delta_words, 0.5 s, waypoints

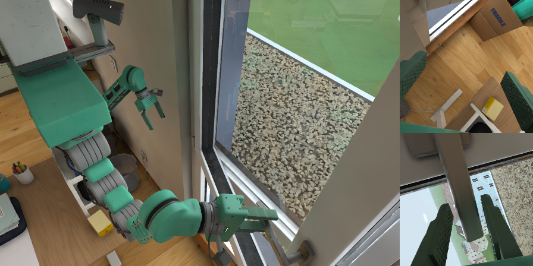R 161 588 294, 94 32 11, -31 95 -10, 38. L -202 953 992, 38 87 -32, -34 -18 -92, 104. Base. Camera 2206, 0 72 69, 100 -1 0

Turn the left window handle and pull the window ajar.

R left 47 up 4 near 7 tipaway 0 open 53 L right 0 B500500500
